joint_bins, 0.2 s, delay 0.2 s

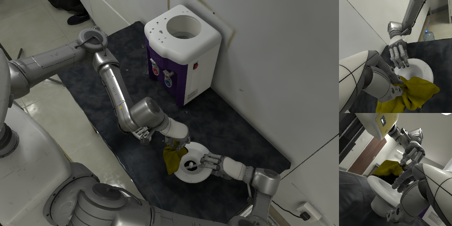R joints 36 59 -76 57 -15 93 45, 480 -326 72, -19 67 -72, -20 69 69, 53, tips 13 16 134, 25 85 136, 6 85 135, -12 86 131. L joints 75 18 -89 118 35 -66 70, 440 -193 175, -1 0 -100, -56 83 0, 3, tips 16 -37 135, 26 -53 135, 5 -60 136, -12 -53 132. Torso joints 759. Base. Camera 100 -424 1088, 41 32 -85, 64 -77 1

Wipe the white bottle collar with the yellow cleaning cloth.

128 128 128 128 128 128 128 132 128 128 128 128 128 128 128 128 128 128 128 128 128 128 128 128 128 128 128 1 128 128 128 128 128 128 128 128 128 128 128 128 128 128 128 128
